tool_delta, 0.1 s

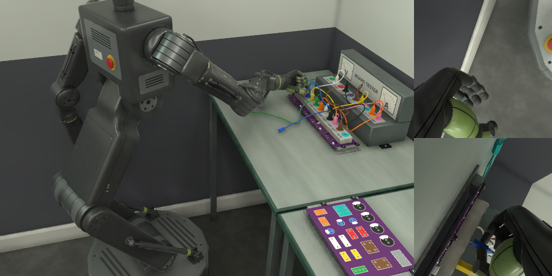R 412 802 1545, 93 21 -31, 31 3 95, 1, tips 18 35 106, 19 56 108, 6 45 63, -11 43 56, -22 41 51. L -583 1230 1395, -33 65 -68, 6 -71 -70, 36, tips 15 -21 124, 21 -72 126, 4 -73 125, -12 -73 122, -27 -75 109. Base. Camera 1668, 0 55 83, 100 1 0

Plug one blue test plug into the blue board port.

R505500501498512503499t504525483i506476480m500500500r500500500l500500500 L500500500500500500501t500500500i500500500m500499500r500500500l500499500 B500500500
